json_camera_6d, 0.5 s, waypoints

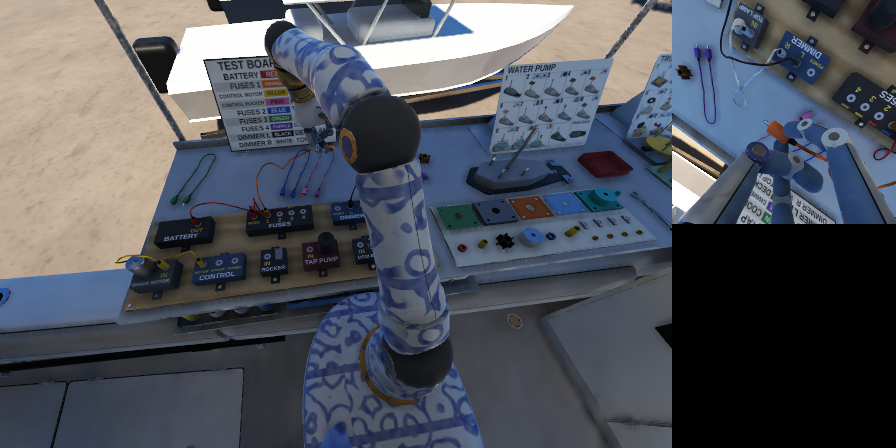R -30 -212 675, 27 51 82, -95 28 14, 19, tips 0 28 101, 12 2 144, -12 3 144. Base. Head -8 55. Camera 649, 0 -58 -82
{"arm": {"position": [-0.030, -0.212, 0.675], "rotation": [0.154, 0.813, -0.561, -0.950, 0.279, 0.143], "gripper": 0.019, "thumb": [0.000, 0.028, 0.101], "index": [0.012, 0.002, 0.144], "middle": [-0.012, 0.003, 0.144]}, "base": [0.000, 0.000, 0.000], "head": [-0.141, 0.958]}

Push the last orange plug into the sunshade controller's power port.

{"arm": {"position": [-0.163, -0.102, 0.589], "rotation": [0.221, 0.798, -0.560, -0.975, 0.189, -0.115], "gripper": 0.015, "thumb": [0.000, 0.028, 0.102], "index": [-0.010, 0.001, 0.132], "middle": [0.009, 0.001, 0.132]}, "base": [0.000, 0.000, 0.000], "head": [-0.141, 0.955]}
